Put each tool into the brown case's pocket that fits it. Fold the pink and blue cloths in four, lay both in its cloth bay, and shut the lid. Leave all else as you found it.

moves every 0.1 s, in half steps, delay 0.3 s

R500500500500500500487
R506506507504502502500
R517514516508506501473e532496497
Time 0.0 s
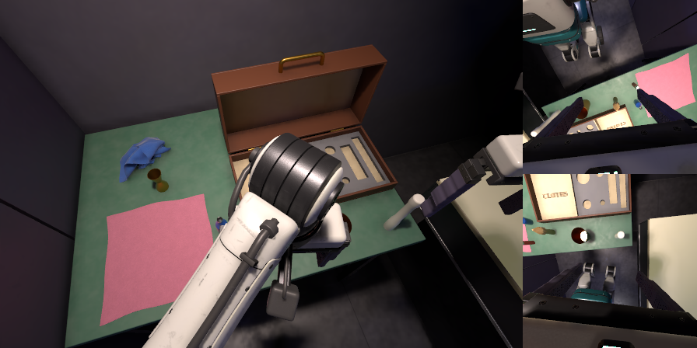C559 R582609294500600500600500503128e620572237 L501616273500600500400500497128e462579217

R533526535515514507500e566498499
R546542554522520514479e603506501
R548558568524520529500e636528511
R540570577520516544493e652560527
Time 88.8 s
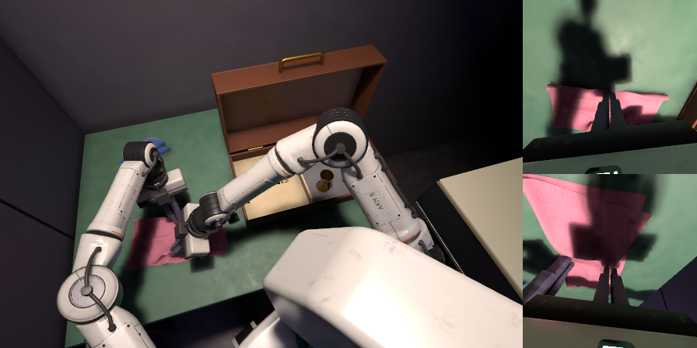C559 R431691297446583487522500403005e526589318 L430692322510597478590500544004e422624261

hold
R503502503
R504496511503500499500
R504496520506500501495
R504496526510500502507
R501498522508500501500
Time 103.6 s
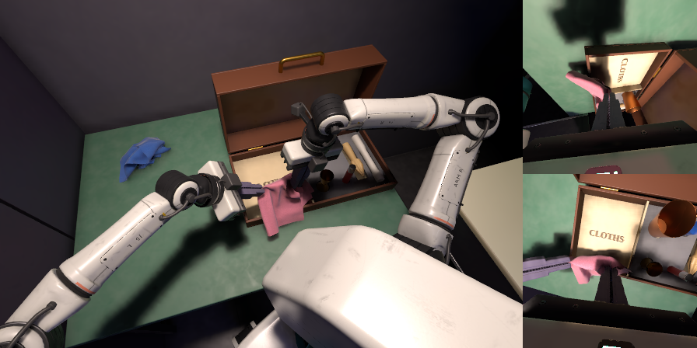C559 R516661337486599501593512534002e600604342 L492659331555574539455487589002e413607241

R485536557509498500500 L482536555
R485536557508498501500 L482534555500498500500
R488536556508498501500 L482534555
R486536555509498500500 L482534553499496502500
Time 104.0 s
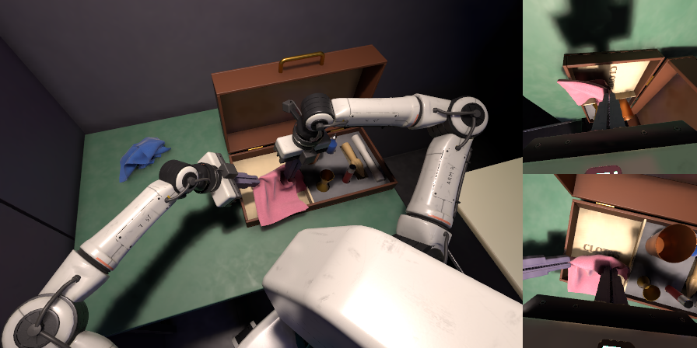C559 R513669350487599506592510537002e597607345 L489667343556574539455488588002e415613250

R486536555509498500500 L482534553
R487534553507498499500e483504508 L483532552
R488534550507498499500 L486532546500498500500
R489532543509498500500 L485530542
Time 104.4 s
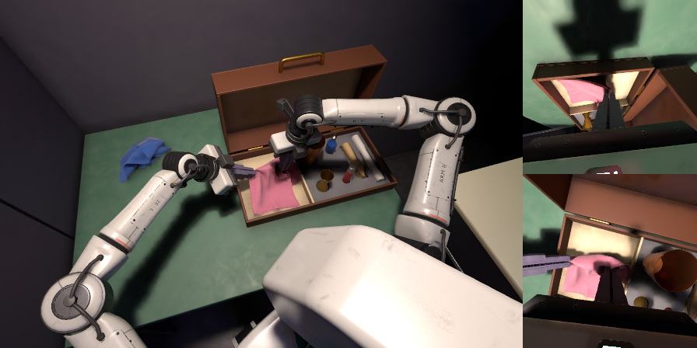C559 R509677361486598511592509539002e594610347 L485675355555574539454488588002e420620258

R491528535509498500500 L487528534500498500500
R495524526506498501500 L490522526
R496518518504498500500 L493516516499498502500
R500512511 L494508508
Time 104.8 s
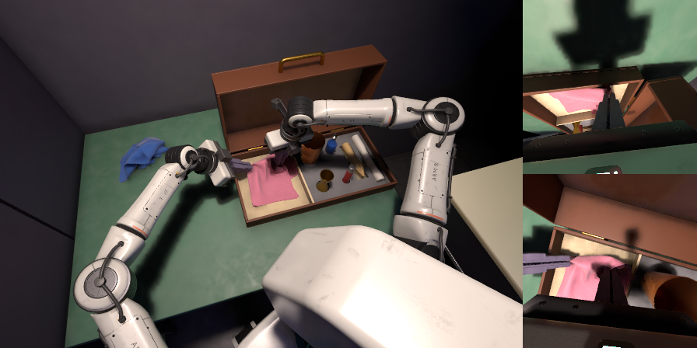C559 R507684371486598515591507541002e591612349 L483682364555574539454489588002e425627265

R500506504503500499500 L497504503
L497502501
hold
hold
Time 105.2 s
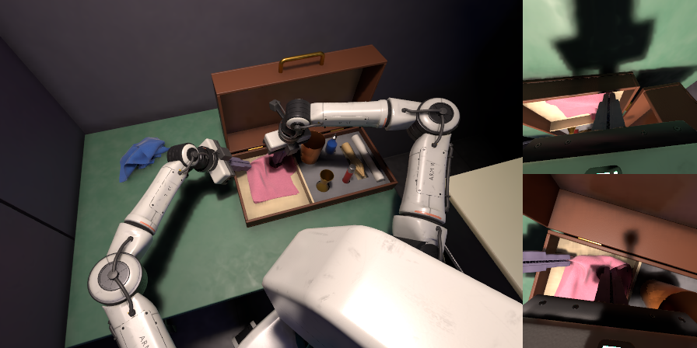C559 R506687375485597518591506542002e589614350 L482685367555574539453489588002e428630268

R502492501 L498490499501498498500
R501482503503500497500 L497480501503498499500
R500468504506502496500 L497464503506496501500
R502456505506502496500 L497452503511494500500
R502446505507502494500 L494442504513494499500
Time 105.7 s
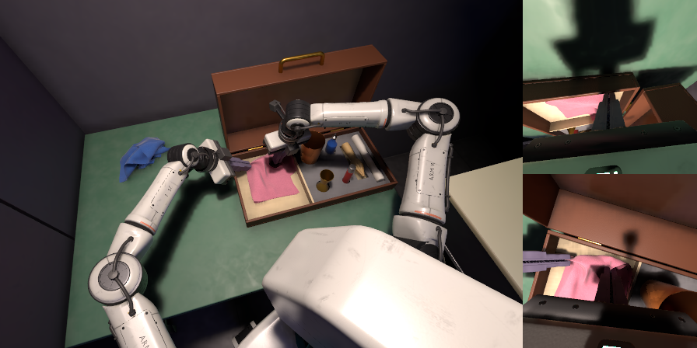C559 R506687375485597518591506542002e589614350 L482685368555574539453489587002e428631268

R501440507508502493500e483464488 L494436504515494500500
R500438509510502492500 L493434506515494500500
R501438512510502492500 L493434510515492500500
R502440516511504490500 L491436516518492499500
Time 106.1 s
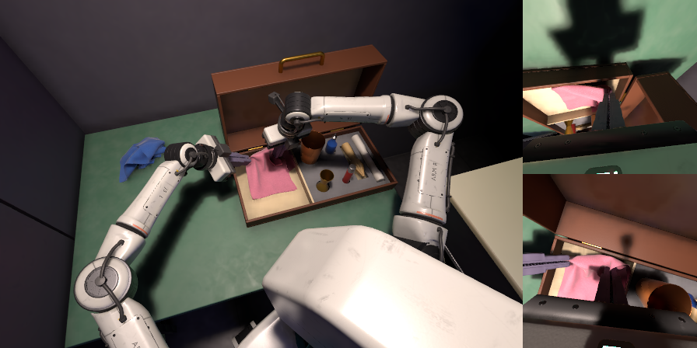C559 R506678376487597522591502541002e588610349 L482676368553571546450483585002e425626265

R500440520513504491500 L489436519521492498500
R498442523513504491500 L488436521521492498500
R499442526513504491500 L487436523520490500500
R500448524511504490500 L486442520520490500500
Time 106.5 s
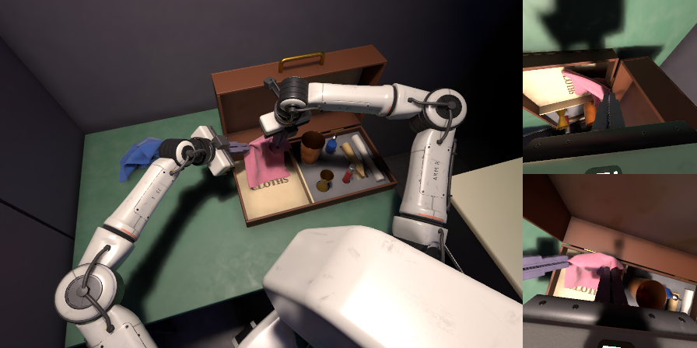C559 R505664378493595529592495540002e584603347 L481663371551565556447473580002e423620261

R500454520511502490500 L485448518517490501500
R502466516509502491500e477478487 L487460514513492501500
R503480512505504494500 L490472508509494500500
R506492507 L491484505506496501500
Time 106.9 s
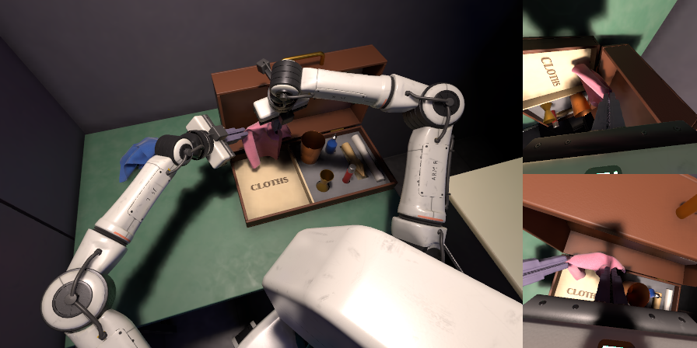C559 R504652382498593537592487537002e579598344 L480651375548556568442462572002e422615259

R505498504502502496500 L490490502
hold
hold
hold
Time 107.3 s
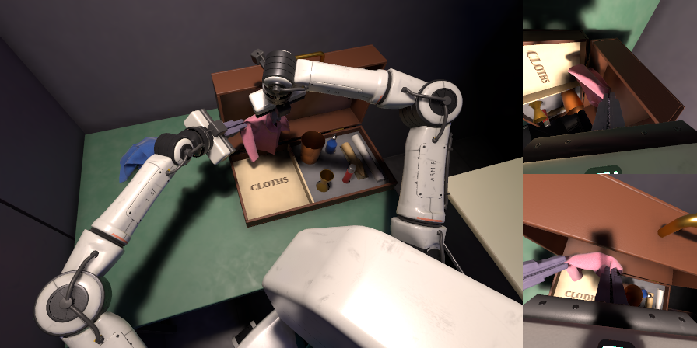C559 R503647384502591541592482536002e575595343 L479646377546552573440457568002e423613258

hold
hold
hold
hold
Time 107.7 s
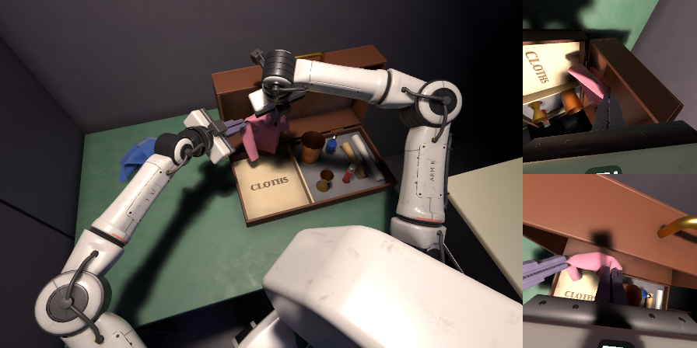C559 R503647385502591541592482536002e575595343 L479645377545552573440457568002e423613258

hold
hold
hold
hold
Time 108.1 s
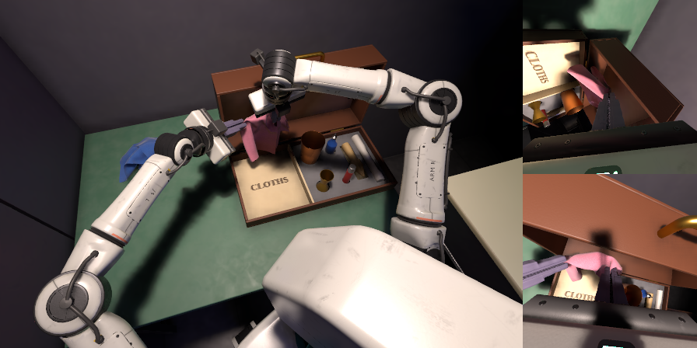C559 R503647385502591541591482536002e575595343 L479645377545552573440457568002e423613258

hold
hold
hold
hold
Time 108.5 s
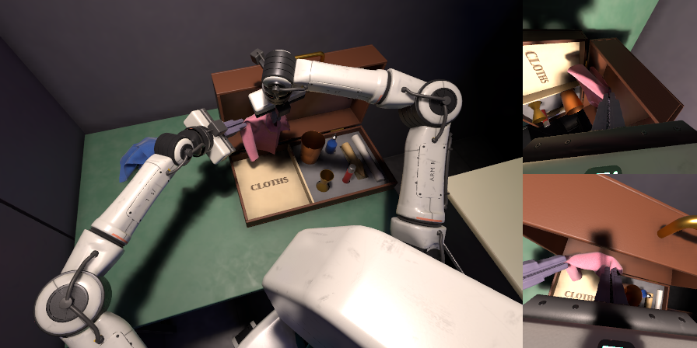C559 R503647385502591541591482536002e575595343 L479645377545552573440457568002e423613258

hold
R508506501502502496500 L492500499
R508514501502504495500 L493508497500498500500
R509524500 L494518495498498499500
R510534493500502496500 L495526491497500501500
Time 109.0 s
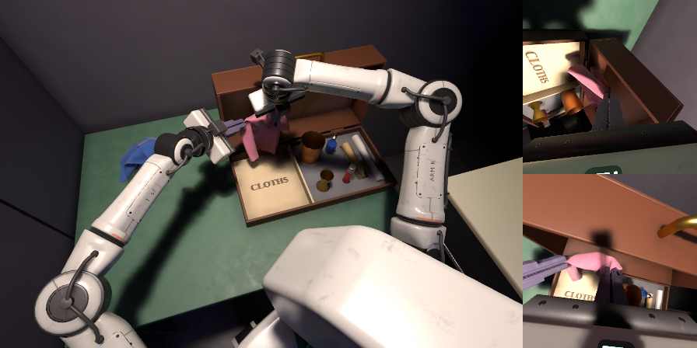C559 R503647385502591541591482536002e575595343 L479645377545552573440457568002e423613258

R513540486 L499532482495500502500
R515542476 L502536472495500502500
R518542464500502496500 L507536461495500502500
R520542456 L506538452494502504500
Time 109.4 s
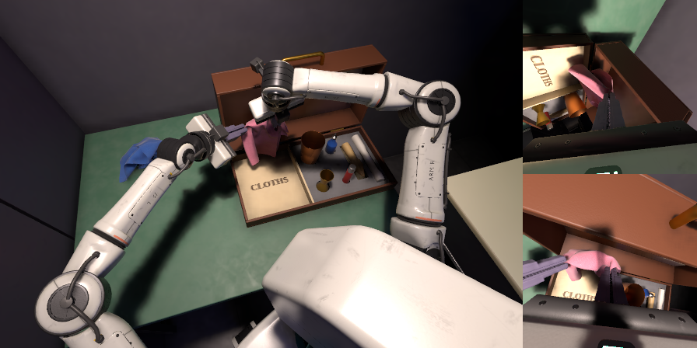C559 R504652383504591542591480535002e575596343 L480651376546553571441458569002e422614258

R520542452 L508536449491502505500
R520542450e508498497 L508536449492502503500
R520542450500502496500 L509538447492502503500
R521540448 L510536445491502505500
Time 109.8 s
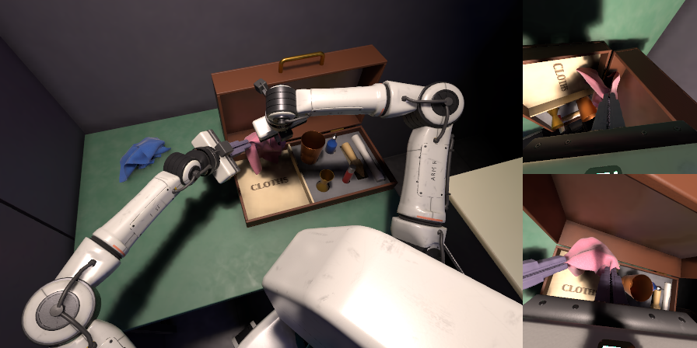C559 R507660375504591542591479535002e578597344 L483659367546557568443460572002e420613255

R521540448498502495500 L510536445491504505500
R522538446 L510534445492504503500
R520536446 L509534442492502503500
R521534444 L511530441491502505500
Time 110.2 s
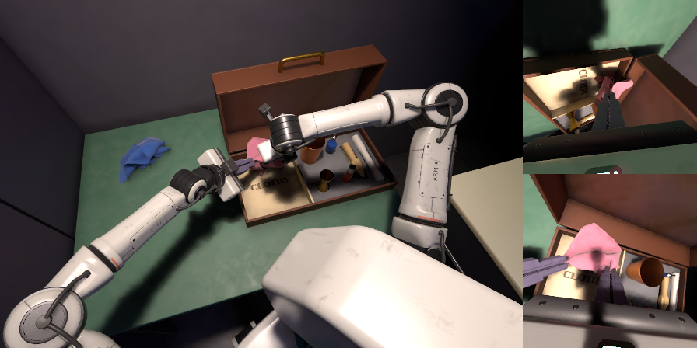C559 R510668364505590543591478535002e580597344 L486668356546562563446463575002e418609251

R521536444500504496500e486492498 L513530442491504505500
R520536446e480490495 L510532443491504505500
R519534449498502495500e480494500 L509532447492502503500
R521532454e479498502 L510532454492502503500
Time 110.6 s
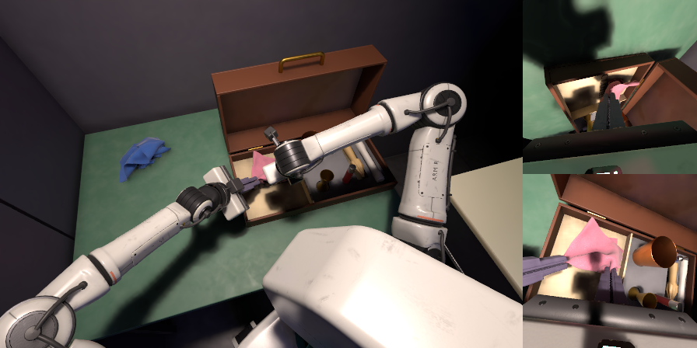C559 R513676352506590542591478535002e580598344 L489675345546567559449466579002e418605247

R518532466e479500502 L508530464491504505500
R513530477 L503526473492504503500
R508522486 L499520482493502501500
R506514492 L498512490
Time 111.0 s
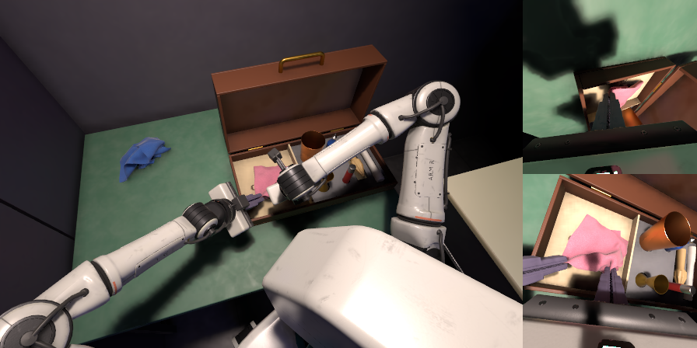C559 R516682342508591542591477534002e576596344 L492682335546570554452469582002e420600245

R506508496500502496500
hold
L495500498499500502500
hold
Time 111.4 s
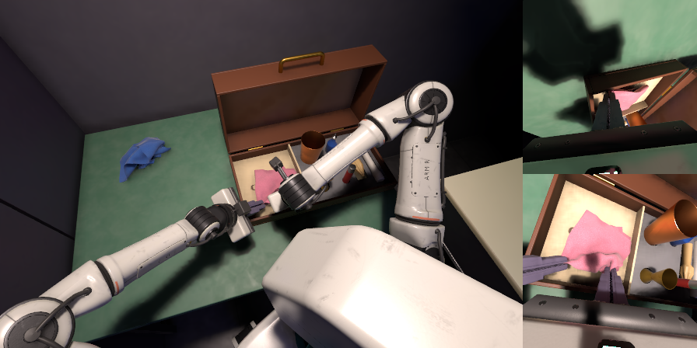C559 R517686339508591542591476534002e573597344 L493686332547573550453472584002e419601246

L496500498
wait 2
L495498502499498502515
L494496504
hold
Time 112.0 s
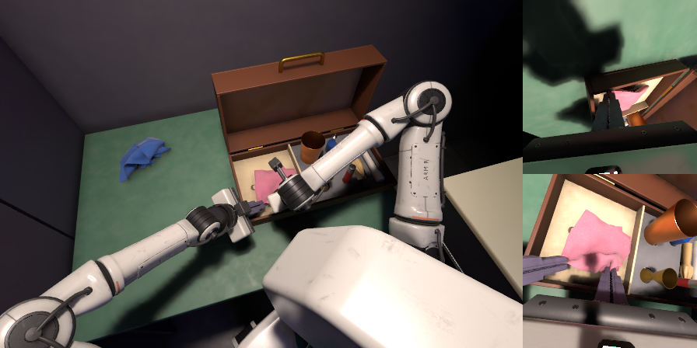C559 R517686339509591542591476534002e572597344 L493686332547573550454472584002e420601246

hold
L496496498
L499494497
L497486497
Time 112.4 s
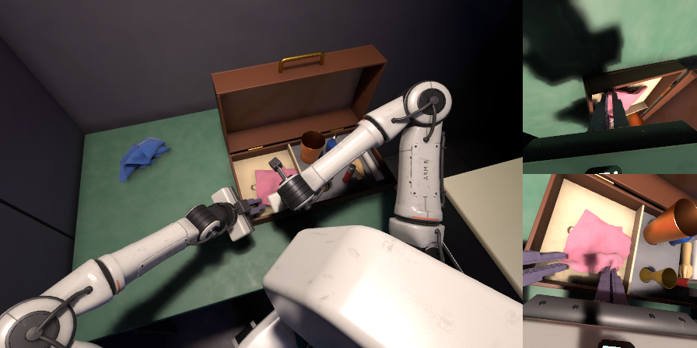C559 R518686339509590542591475533002e572597344 L492685332546573550453472584017e420601246

L496476494
L493462490
L491452487
L487442485
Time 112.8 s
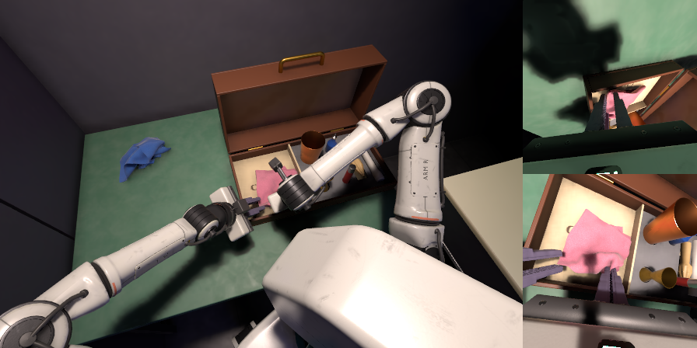C559 R518686339510590542591475533002e572597344 L491683332546573550453471584017e419601245

L485440484
L489450486
L493464490
L495480496
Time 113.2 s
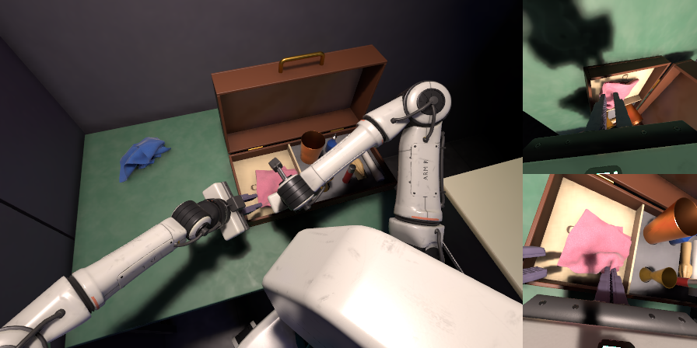C559 R518686339510590541591475533002e572597344 L489672329545573551453471584017e416599238

hold
hold
hold
R500500500500500500523
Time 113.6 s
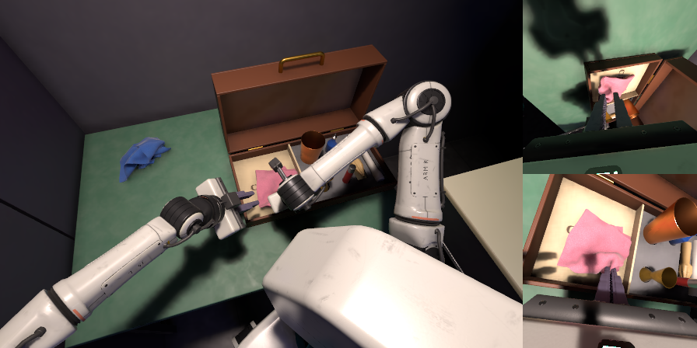C559 R518686339510590541591475533002e572597344 L487665327545573550453471584017e415598233

R500498500
hold
R500498500
R500496500
R500490500
R500474500
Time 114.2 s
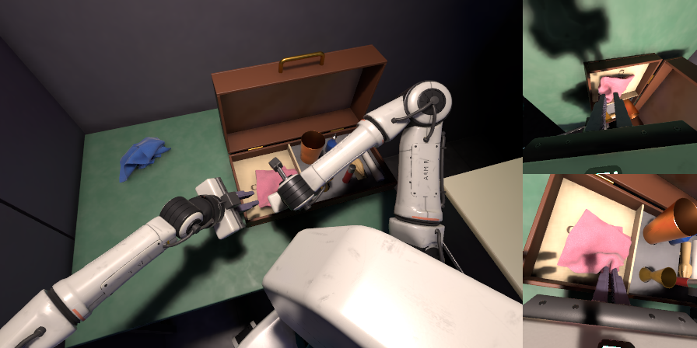C559 R518686339510591541591475533018e572597344 L487665327546573550453472584017e414598233

R500454500
R500436500
R498430499e524476480
R498442499e517480481
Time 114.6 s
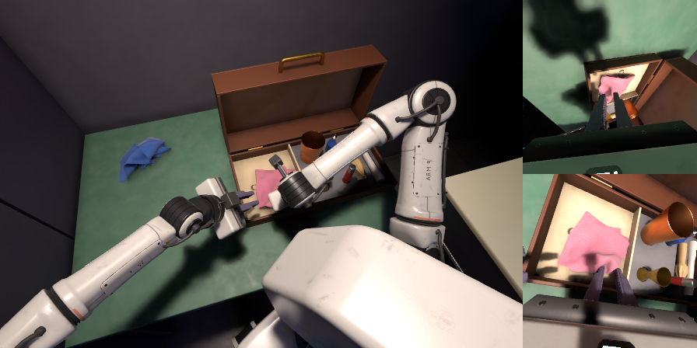C559 R518682339510591541591475533025e574596344 L487665327546573550453472584017e414598233

R500460500e509488489
R499482502e504494495
hold
R500500500
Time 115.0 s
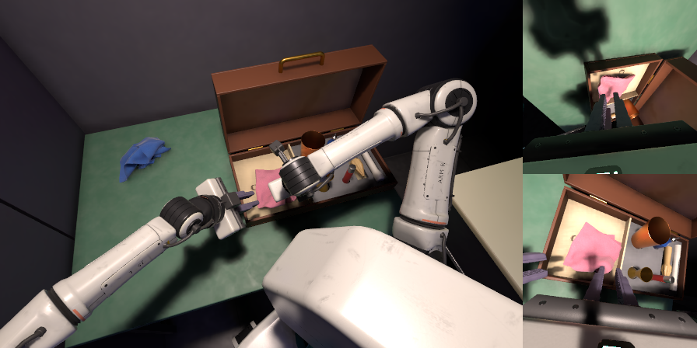C559 R517669339509591541591475533025e578592340 L488665327546573550453472584017e414598233

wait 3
R498500499
L498500499 B499500498
R496500500 L496500498 B499500496
R496500500500498500500 L497500497 B500500494
